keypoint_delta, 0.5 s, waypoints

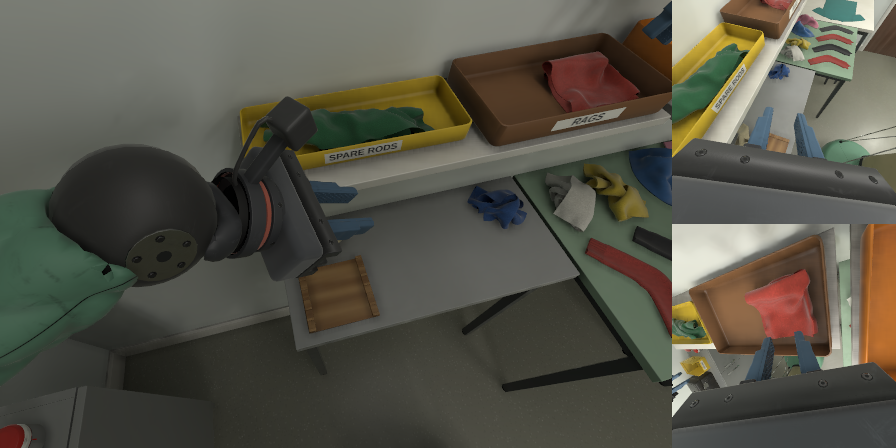R 472 256 483, -38 93 1, 90 37 23, 30. L 11 292 198, 66 62 43, 42 17 -89, 31. Base. Camera 748, -2 85 52, 100 3 0

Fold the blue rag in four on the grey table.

R479486397499502530523502536 L500500499500499500500499500 B500500500
